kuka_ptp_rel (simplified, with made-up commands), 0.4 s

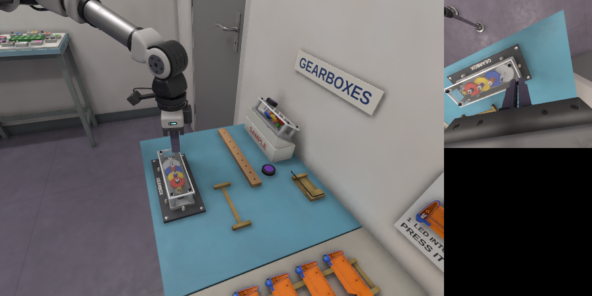R joints -28 101 106 120 88 71 142, 608 -202 65, 0 0 -100, 78 62 0, 5. Torso joints 644. Base. Camera 241 -512 444, 70 33 -63, 47 -88 5

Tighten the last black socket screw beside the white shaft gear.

PTP_REL {A1 -0.10, A2 -0.11, A3 -0.18, A4 0.32, A5 0.59, A6 0.06, A7 18.13}
GRIP(19.9)
